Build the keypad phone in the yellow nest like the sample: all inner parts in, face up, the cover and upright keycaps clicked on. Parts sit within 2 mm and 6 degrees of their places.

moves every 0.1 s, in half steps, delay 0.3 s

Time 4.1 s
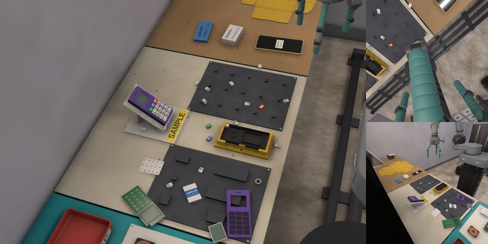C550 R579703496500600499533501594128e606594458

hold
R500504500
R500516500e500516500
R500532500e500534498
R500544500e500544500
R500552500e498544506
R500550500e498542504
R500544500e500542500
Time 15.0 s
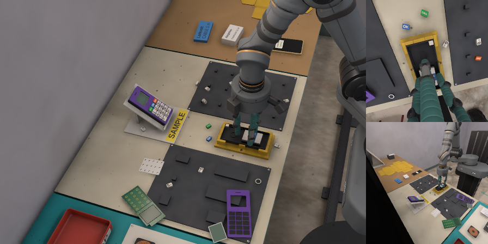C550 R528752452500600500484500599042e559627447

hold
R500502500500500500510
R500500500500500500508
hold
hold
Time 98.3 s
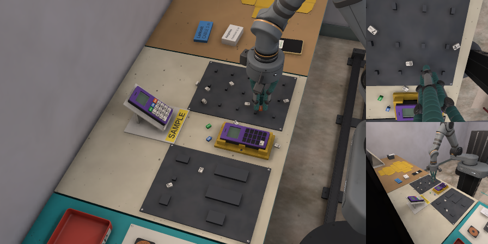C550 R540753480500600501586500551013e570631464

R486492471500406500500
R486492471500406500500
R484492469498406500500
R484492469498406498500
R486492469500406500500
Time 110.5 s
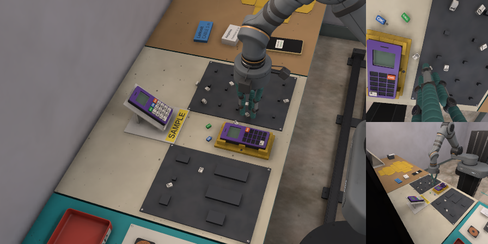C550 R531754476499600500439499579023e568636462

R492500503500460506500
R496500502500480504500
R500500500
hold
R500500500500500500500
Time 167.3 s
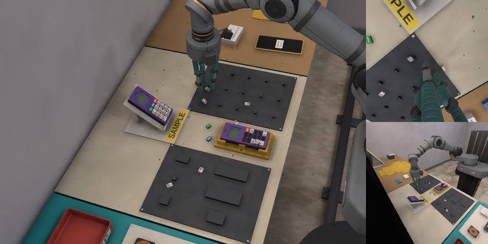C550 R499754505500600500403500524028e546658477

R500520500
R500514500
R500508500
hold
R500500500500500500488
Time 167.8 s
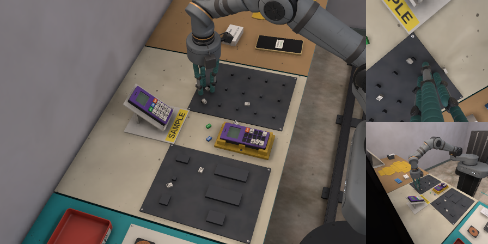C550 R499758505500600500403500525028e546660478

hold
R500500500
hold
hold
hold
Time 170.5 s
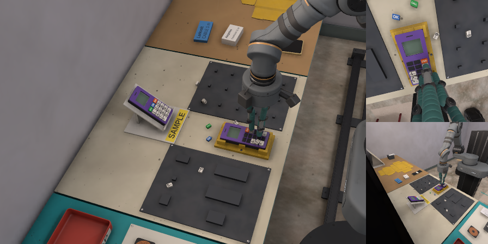C550 R535749454500600500483500599019e577634449

R500504500503502512500
R504506500505502514500
R502506498505502514500
R500506498503502510500
R500504498502500506500e498494500
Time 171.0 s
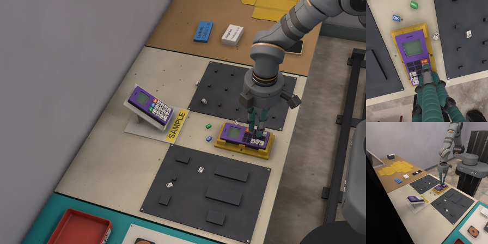C550 R535749454496600501484498599019e579634448

Re496496502
R498500500500500500506
hold
hold
hold
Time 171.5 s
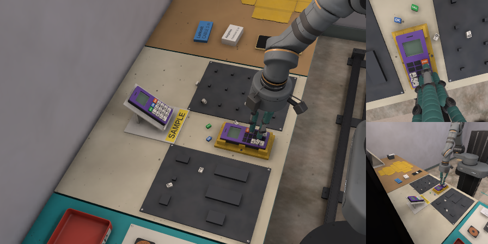C550 R535750454488599504485494599019e582632447

hold
R502492500
R502484504502500498500
R505484520517500491500
R504490534531502484500
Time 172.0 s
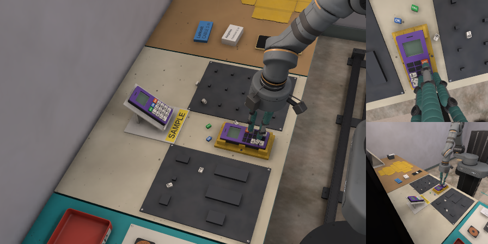C550 R535750454489599504485494599025e582633447

R500500526527502488500
R497506512
R502514504
R500518504
R500520506
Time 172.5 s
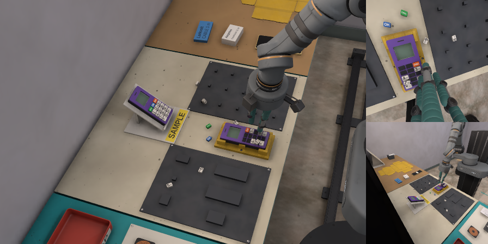C550 R536748459496598519485481597025e580633444

R499526508
hold
hold
hold
R500508504
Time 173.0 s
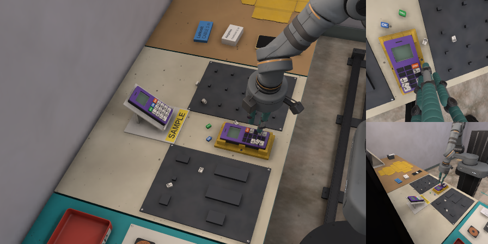C550 R536749459496598519485481597024e578634445

R500492502
R500480500
R500474496
R497482488496508500500
R491494477490518501504
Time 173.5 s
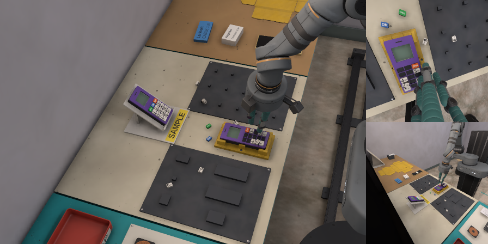C550 R536749459497598519485481597025e579633445

R487502461480530501500
R483504447474536498500
R485502451476532498500
R490502467484522499500
R495500484492512499500
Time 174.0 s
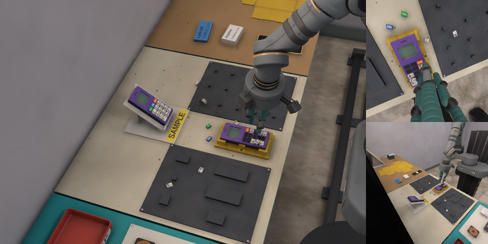C550 R535745454498599512497488599029e579632445

R498500494496504500500
hold
hold
hold
hold
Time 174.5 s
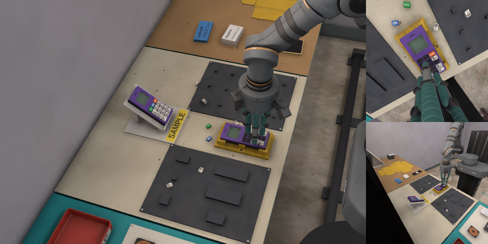C550 R532745446501600500515500599029e576633446

R500508500
R502514500500500500497
R502520500
R502520500502500502500
R502516500
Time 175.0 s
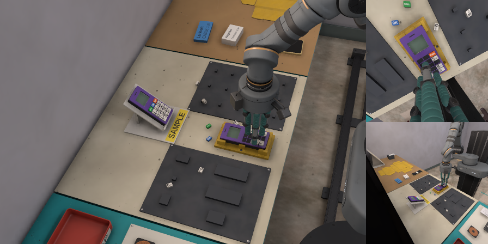C550 R532746446501600499515501599029e576633446

R500510500
hold
R498500500500500500490
hold
R500500500
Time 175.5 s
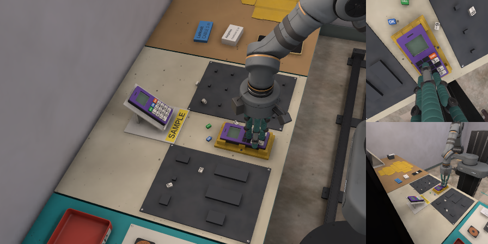C550 R532750446500600500515500599026e574635445

hold
hold
R500492500500498500500
R500486500500494500500
R498484500500476500500
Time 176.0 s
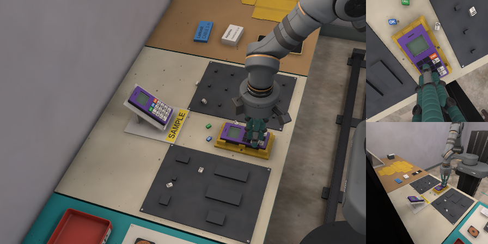C550 R532750446500600500515500599019e574635445

R498488498500458498500
R498498496500458498500
R498506498500468498500
R500506498500482500500
hold
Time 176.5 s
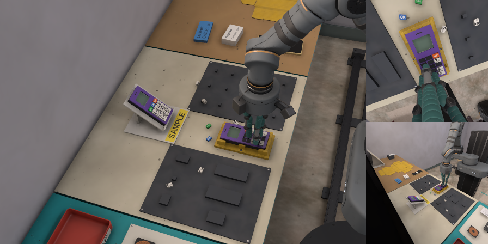C550 R532747446500600500494500600019e575633445

R500500500
hold
hold
hold
R500502500
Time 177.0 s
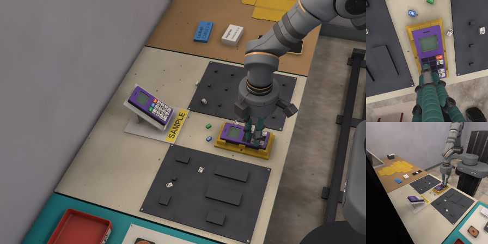C550 R532748446500600500482500598019e574633445

R500506500e504508498
R502510500498502500500
R502510500
R500508500
R500504500
hold
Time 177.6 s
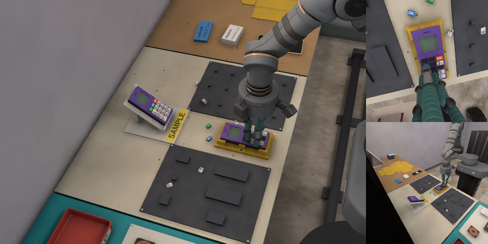C550 R532749446500600500483500598019e574635445

R500502500500500500510
R500500500500500500506
R500500500
hold
R500500500
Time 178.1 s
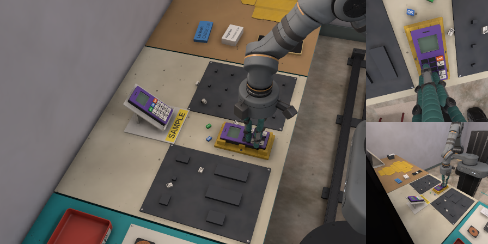C550 R532751446500600499483501599022e574635445

R500492500
R500486504504500500500
R505484520524500504500
R506488534542500507500
R502496524532500506500
R499506510
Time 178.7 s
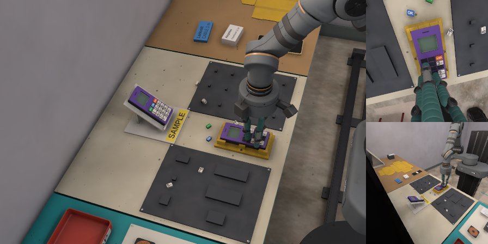C550 R532749446500600500483500599025e575634445

R500514506
R500518504
R500522504
R499526508502500500500
R499526510
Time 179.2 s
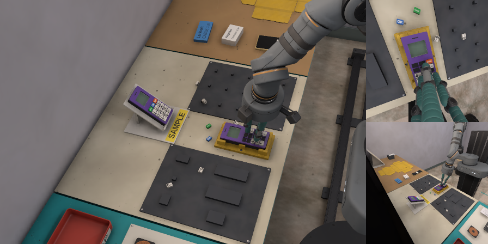C550 R533749451497598520484480597025e576634440

hold
hold
R500510504
R502494502
R502482500
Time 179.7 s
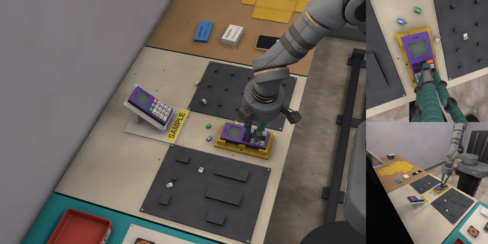C550 R533749451496598518484481597024e576634441

R500474502
R487482513500500500500
R472498530496500500500
R454508553494502498500
R439512572492502497500
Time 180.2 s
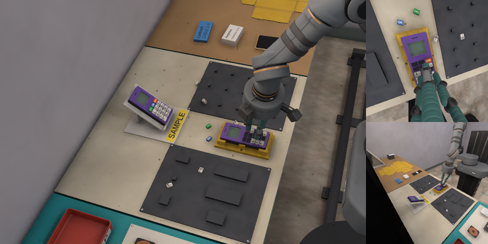C550 R533746451496598520484480597025e578632441

R429512582490502499500
R426514583488502499500e446540561
R428514584490500499500e446546559
R430514586490500499500
R429516582490502499500
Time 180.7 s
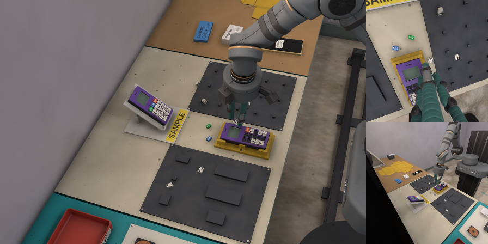C550 R520747466499599513485487598025e567637451

R431516578492502501500
R446512561494500502500
R465506542496500502500
R483504521
hold
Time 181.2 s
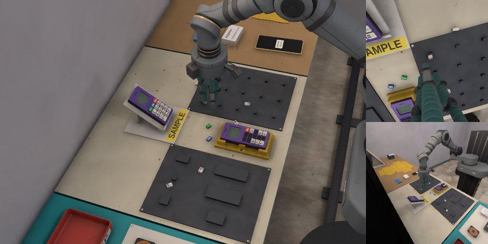C550 R501751487501600502486498599025e550650467

hold
hold
R500506500
R498512498
R498518498500502500500
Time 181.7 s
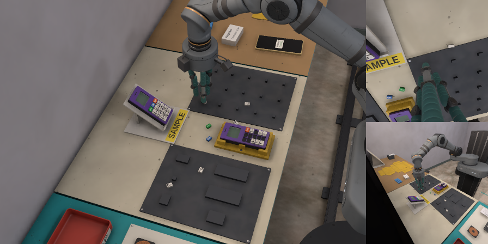C550 R496752493500600500486500599025e545655471

R498518498
R498514498
R500508500
R500504500
R500502500500500500485
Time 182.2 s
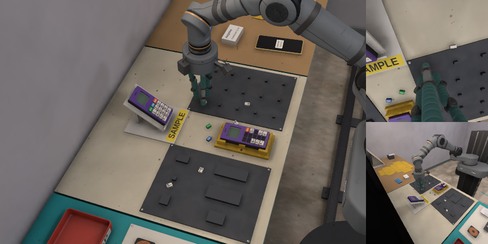C550 R496755493500600500487500599025e545656471

hold
hold
hold
hold
hold
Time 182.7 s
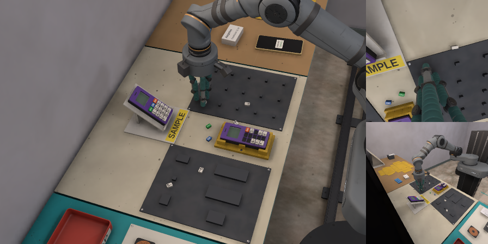C550 R496757493500600500487500599019e544657471

hold
R504498502498506498500
R510494507496516496500
R521496517493534491500
R530498524489550485500
R530504524489550485500
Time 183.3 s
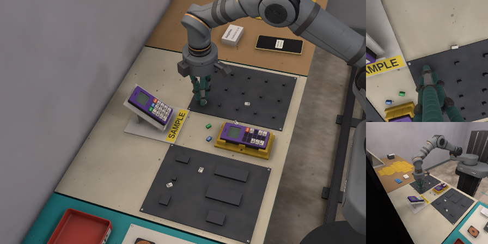C550 R496756493500600500488500599013e544657471

R523506518491540487500
R513506509497524492500
R504504504
R500504500
R500502500500500500510
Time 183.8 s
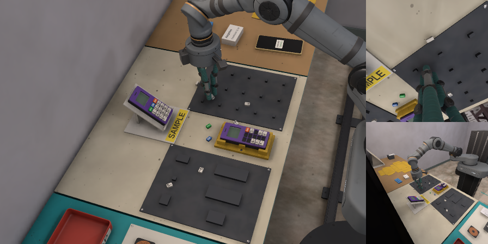C550 R503756498509599489526508596013e543660478

R500500500500500500506
R500500500
hold
hold
hold
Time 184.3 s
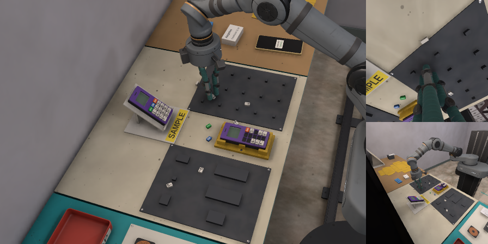C550 R503757498510599489530508595019e542661479

R502494500500506498500
R502488500502516498503
R502486500506540498500e512492497
R504490500510564499506e520492495
R506492500512582499500
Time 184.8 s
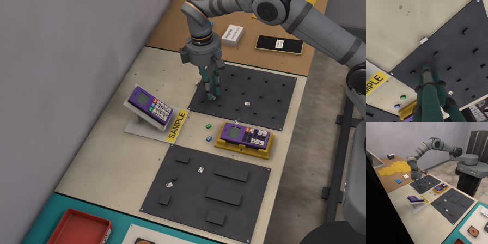C550 R503756498511599489533507594019e542661478

R506494500514594501503
R506496498512598501500
R506496500512598503500
R506498500510596503500
R506498500508592505500
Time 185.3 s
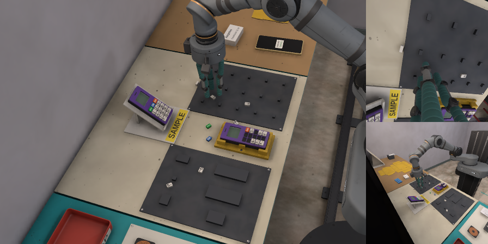C550 R504754498505600494585499552029e547657477

R504498500506572504500e520496493
R504498500504550502500
R502500500502526502500
hold
hold
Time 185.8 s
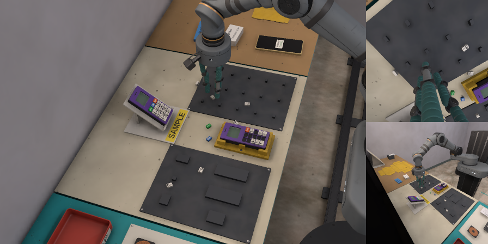C550 R506753498500600500597500477029e552653474

hold
R500506500
R500512500
R500520500
R500522500
R500516500
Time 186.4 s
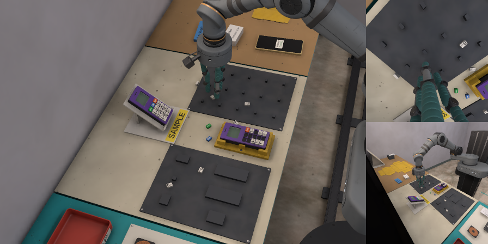C550 R506754498500600500595500470029e553654474

R500508500
hold
R500502500500500500487
R500500500
hold
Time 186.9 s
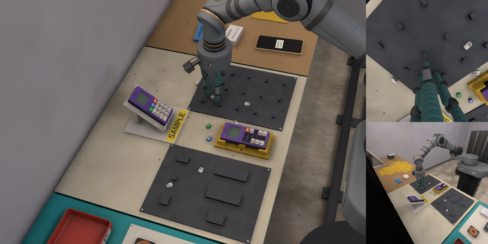C550 R506758498500600500596500470029e552656475

hold
hold
hold
hold
R500492498500502500500
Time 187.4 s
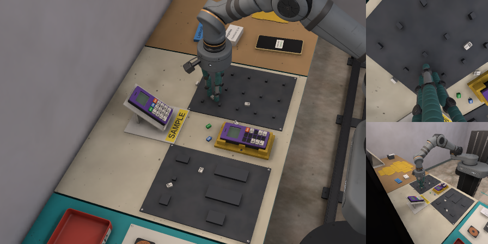C550 R506758498500600500596500471019e552656475

R503484492500506500500
R514476471500518500500
R525474448500532498500
R537474422498546498500
R542478407498554500500
R547480399498560500500
